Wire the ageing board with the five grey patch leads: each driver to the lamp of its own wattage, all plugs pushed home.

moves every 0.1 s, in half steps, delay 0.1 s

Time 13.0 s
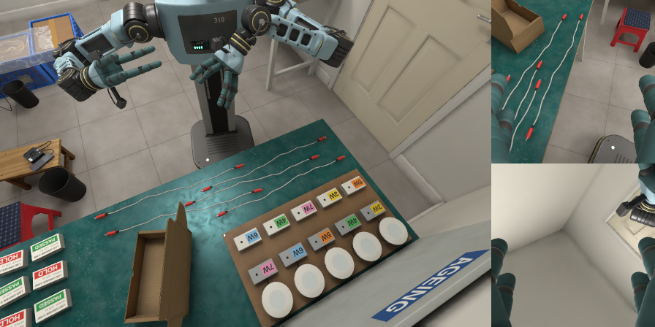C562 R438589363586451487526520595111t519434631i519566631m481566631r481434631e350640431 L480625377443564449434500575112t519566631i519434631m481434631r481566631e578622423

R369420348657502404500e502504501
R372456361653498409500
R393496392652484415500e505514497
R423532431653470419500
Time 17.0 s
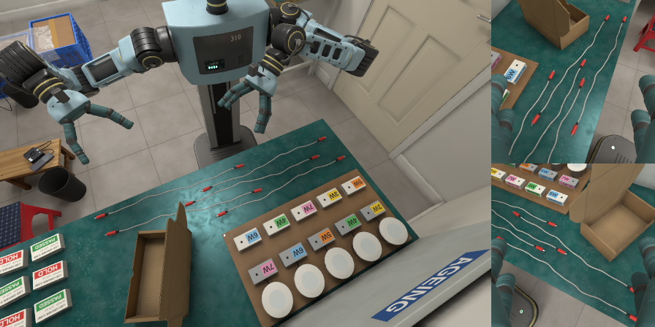C562 R426620321563564457443500418111t519434631i519566631m481566631r481434631e370642391 L509625349451564441423500564112t519566631i519434631m481434631r481566631e599622410

B550510534
B543509530
B534507523
B524504516
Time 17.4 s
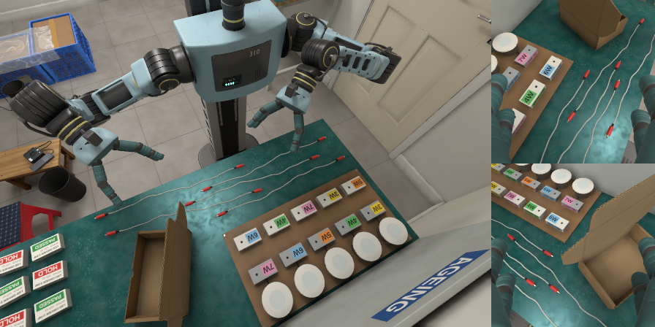C562 R448620300567565463451500413111t519434631i519566631m481566631r481434631e386642365 L528625336456564437418500557112t519566631i519434631m481434631r481566631e612621405

B512502508
hold
hold
hold
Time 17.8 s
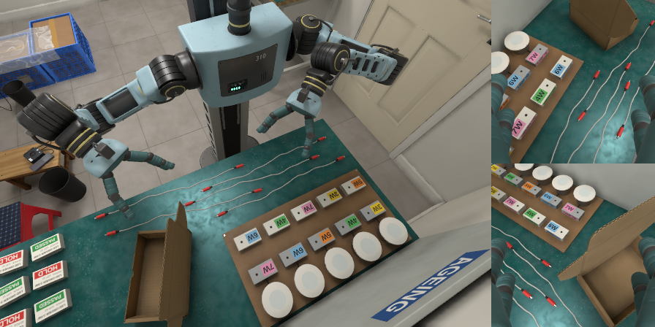C562 R451620298567564463452500412111t519434631i519566631m481566631r481434631e388642362 L531625335458564436417500556112t519566631i519434631m481434631r481566631e614621404

hold
hold
hold
hold
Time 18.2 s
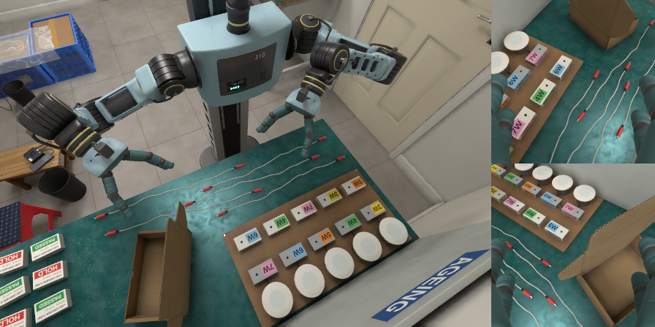C562 R451620298567564463452500412111t519434631i519566631m481566631r481434631e388642361 L531625334457564436417500556112t519566631i519434631m481434631r481566631e614622404

hold
hold
hold
R507498506500498500500t500502500i500498500m500498500r500502500 L495500496499502502500t500498500i500502500m500502500r500498500
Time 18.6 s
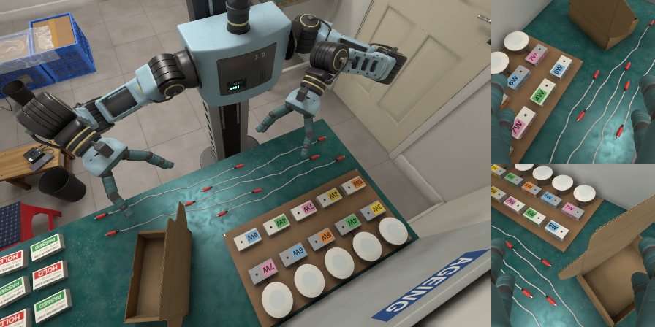C562 R451620298567564463452500412111t519434631i519566631m481566631r481434631e388642361 L531625334458564436417500556112t519566631i519434631m481434631r481566631e614622404

R511496513501494498500t500512500i500488500m500488500r500512500 L484502491498504501500t500488500i500512500m500512500r500488500
R519496522499486496500t500512500 L466510480497508503500t500488500i500512500m500512500r500488500
R527496530500480492500t500511500i500489500m500489500r500511500 L452522470495512505500t500489500i500511500m500511500r500489500
R534496536501474490500t500511500i500490500m500490500r500511500 L442536461494516509500t500489500i500511500m500511500r500489500
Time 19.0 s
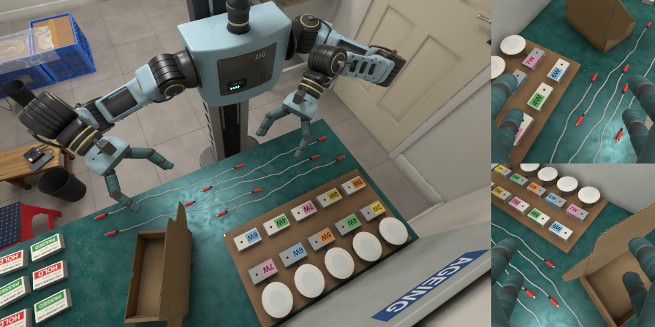C562 R453620300570563467457501410091t519446631i519554631m481554631r481445631e389642361 L526626331454563437419500559092t519554631i519446631m481446631r481554631e612623400

R538494542501472490500t500511500i500489500m500489500r500511500 L441546459491516510500t500489500i500511500m500511500r500489500
R540494542499470489500t500511500i500489500m500489500r500511500 L442554461491518510500t500489500i500511500m500511500r500489500
R540496544499470489500t500511500i500490500m500490500r500511500 L444558464491518510500t500489500i500511500m500511500r500489500
R540498544499470489500t500511500i500489500m500489500r500511500 L447564465491518510500t500489500i500511500m500511500r500489500
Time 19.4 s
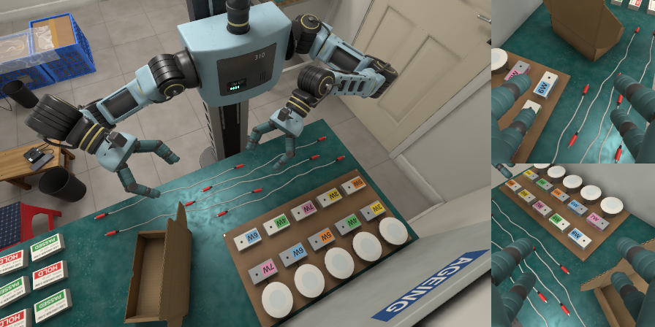C562 R461619307579558480474503404063t519462632i519541632m481541632r481459632e389644361 L515635324444557440426498567063t519538631i519459632m481459632r481541632e607630395

R540500544501470490500t500511500i500489500m500489500r500511500 L449568467492518508500t500489500i500511500m500511500r500489500
R540500542501470490500t500512500i500489500m500489500r500511500 L453572468492516508500t500488500i500512500m500511500r500488500e475546487
R540502542501470488500t500511499i500488499m500488499r500512499 L454576471491516510500t500489500i500512500m500512500r500488500e475548491
R542502543499472487500t500506499i500489499m500489499r500511499 L456578471491518510500t500494500i500507500m500507500r500493500e475546493
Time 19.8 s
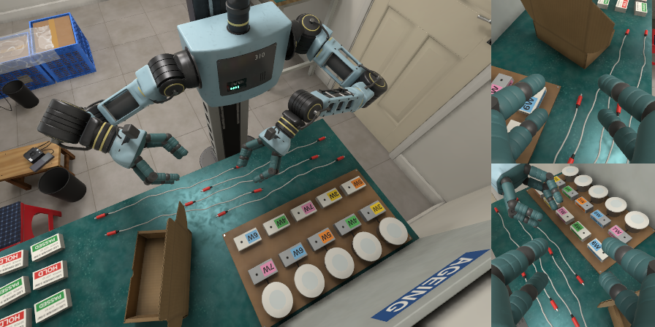C562 R467619314584554494490504401036t519476631i519528631m481528631r481472631e390645360 L507647318436552443432498574036t519524632i519473632m481472632r481527632e603637393

R542504545499472487500t500504500i500494500m500494500r500506500 L460580472491518510500t500496499i500506499m500506499r500494499e474548495
R542504545499470489500t500500501i500498500m500498500r500501500 L461580475491518510500t500496499i500505499m500505499r500495499e472544495
R540506542501470490500t500506499i500492498m500492498r500508498 L465582476491516510500t500491498i500512497m500512497r500488497
R540506542501470490500t500501500i500499500m500499500r500501500 L467584478492516508500t500498499i500504499m500504499r500496499
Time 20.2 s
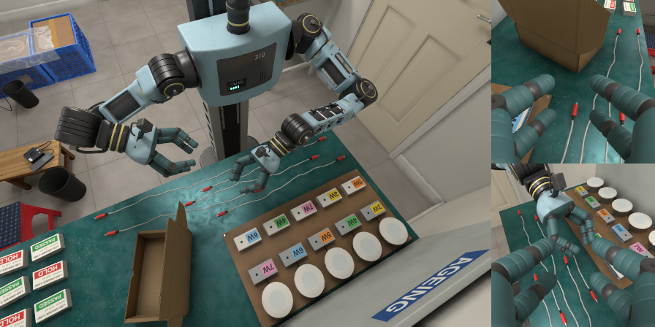C562 R473620320587549505504504400028t519478631i519523631m481523631r481477631e391646360 L501658315429547448440497580025t519519630i519479631m481478631r481521631e599644392

R540508542501470490500i500499500m500499500r500501500 L470586479492516508500t500503501i500499501m500500501r500501501
R540508542499470489500e500494494 L472586480492518508500i500496501r500504501
R540510542499472489500 L476588483492518508500m500497501
R540510542501472490500 L479586484492516508500
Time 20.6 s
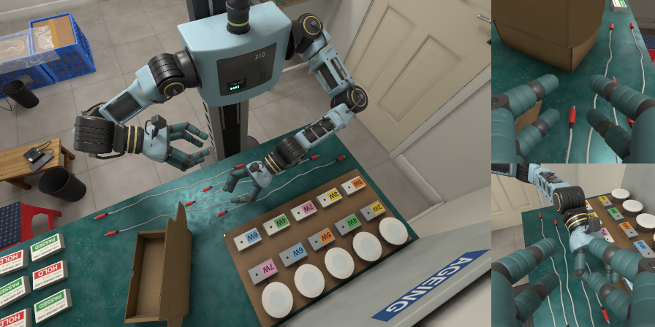C562 R480621326587544520520503402027t519479631i519522631m481522631r481479631e391645359 L496672311422542453448498585027t519522631i519478631m481479631r481522631e593651391

R537510539501474490500 L482582489492514508500
R531508531500478492500 L488566492492512508500
R522506525500484494500 L491550495
L496528499497506503500
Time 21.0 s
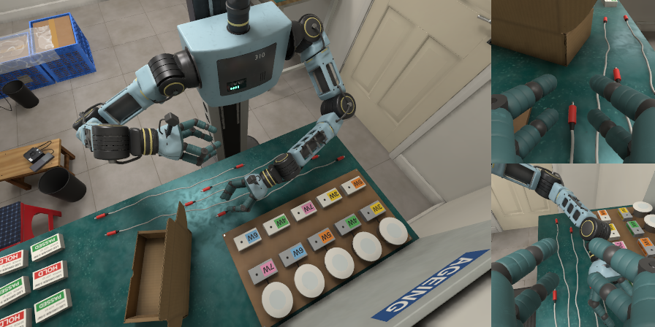C562 R485623331586540531533502406027t519479631i519522631m481522631r481479631e391644357 L494683309417536458454499589028t519522631i519478631m481478631r481522631e587659392

hold
hold
hold
hold
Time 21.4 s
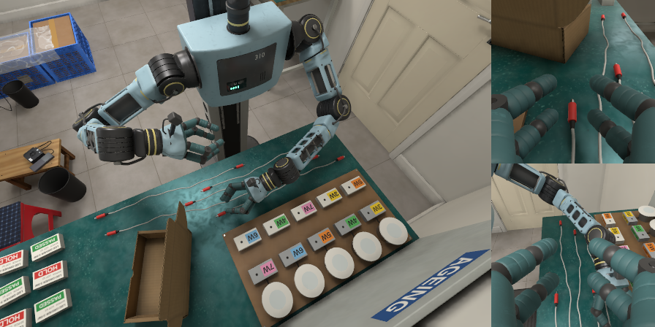C562 R485623332586539532535502406027t519479631i519522631m481522631r481479631e391644357 L493685309416536459456500590028t519522631i519478631m481478631r481522631e586660393

hold
L496504499
L490510497
L483524493
L480536490498498499500t500496500i500504500m500504500r500496500
L478546490t500495499i500506499m500507499r500494499
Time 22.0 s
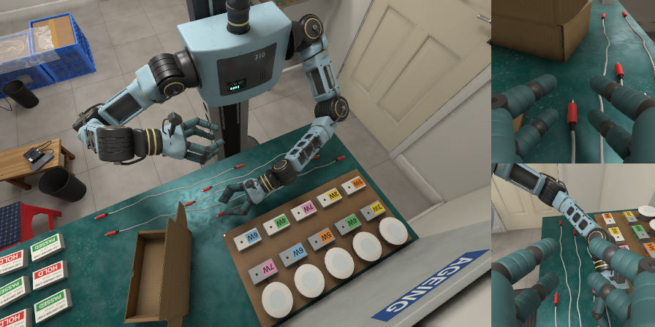C562 R485623332586539532535502406027t519479631i519522631m481522631r481479631e391644357 L491689308416536459456499590027t519521631i519479631m481478631r481522631e583662392

L482548491t500495500i500504500m500505500r500496500
L486542496500498500500t500495500i500504500m500505500r500496500
L494532498t500495500i500503500m500504500r500497500
L498520501t500495500i500504500m500505500r500496500
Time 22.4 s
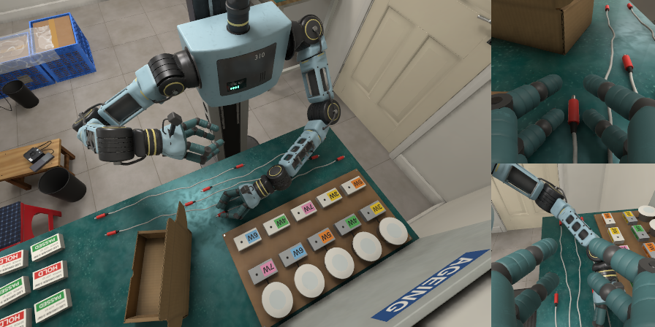C562 R485623332586539532535502406027t519479631i519522631m481522631r481479631e391644357 L488696306417535458455500589014t519514631i519484631m481485631r481516631e577665392

Lt500495500i500504500m500505500r500496500
Lt500495500i500504500m500505500r500496500
L499500502t500495500i500504501m500505500r500496501
L499492502t500495500i500504501m500503500r500501501
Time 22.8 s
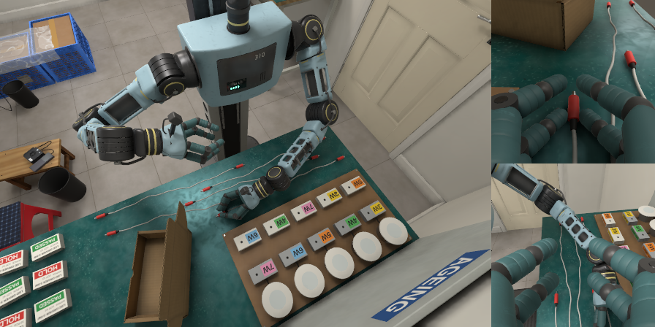C562 R485623332586540532535502406027t519479631i519522631m481522631r481479631e391644357 L489697306417535457454500589004t519509631i519488631m481488632r481513631e577666393

L499480504t500496500i500504500m500501499r500501500e513484491
L499462504t500497500i500505500
L501446502t500503500i500501500m500503499r500494499
L501444502t500504500r500493499
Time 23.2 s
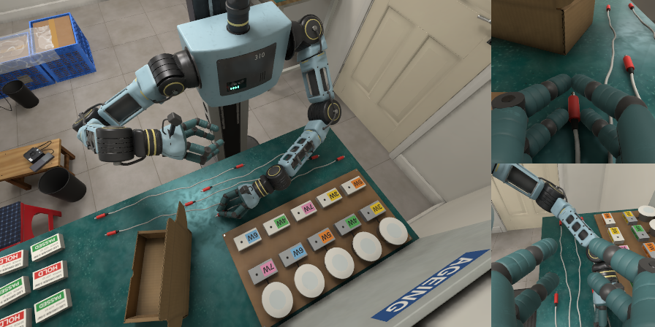C562 R485623332586539532535502406027t519479631i519522631m481522631r481479631e391644357 L488692306417536457454500589000t519506631i519491632m481488631r481514632e579663391

L501450502r500493499
L501466502m500504500r500493499
Li500499500m500505499
Lm500506498r500493498
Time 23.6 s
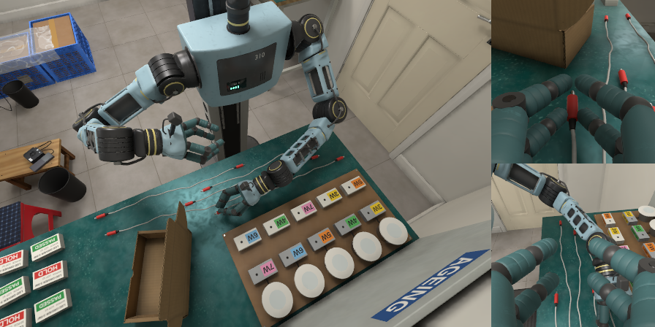C562 R485623332586539532535502406027t519479631i519522631m481522631r481479631e391644357 L489686306417536458454500589002t519509631i519491631m481487633r481511632e582660390

Lm500507498
Lm500508497r500493497
Lr500492497
L503492503499502498500m500509497
L512482503498504493500m500509497
